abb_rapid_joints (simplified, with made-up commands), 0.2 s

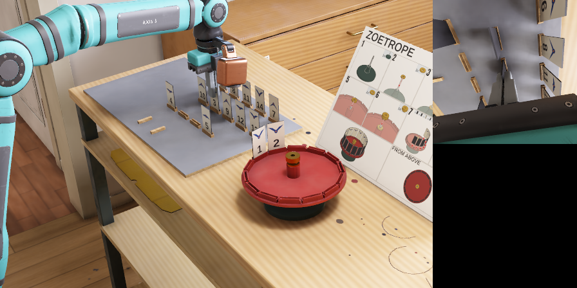R joints -19 14 86 0 80 99, 758 235 67, 0 0 -100, 98 17 0, 1. Camera 178 -1332 888, 30 81 -51, 92 -39 -8
MoveAbsJ [-18.7,13.7,86.5,-0.1,79.7,98.7], v10, fine, tool0;
g_MoveTo 1.3;

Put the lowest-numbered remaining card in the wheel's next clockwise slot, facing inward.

MoveAbsJ [-18.7,13.5,83.0,0.0,83.4,98.6], v150, fine, tool0;
g_MoveTo 0.3;
